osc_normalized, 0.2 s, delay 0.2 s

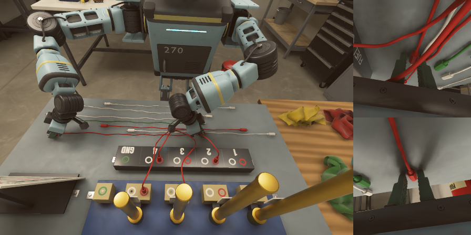R 495 -548 16, 12 -63 -77, 98 18 0, 20. L 466 88 19, -6 53 -84, -99 -11 0, 20. Base. Camera 869 -48 593, -64 3 -76, -1 100 5

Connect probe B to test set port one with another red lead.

[0.000, 0.000, 0.000, 0.000, 0.000, 0.000, 0.99, 0.000, 0.000, 0.000, 0.000, 0.000, 0.000, 0.99, 0.000, 0.000, 0.000]
